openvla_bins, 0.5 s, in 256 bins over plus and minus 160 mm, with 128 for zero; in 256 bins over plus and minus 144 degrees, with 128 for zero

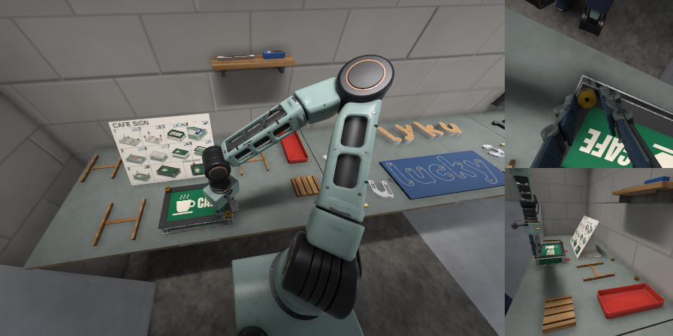R -97 168 640, -2 64 77, -66 56 -49, 33. Base. Head -8 50. Camera 691, 0 -64 -77

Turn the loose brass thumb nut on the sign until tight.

128 128 128 128 128 128 0 128 128 128 128 128
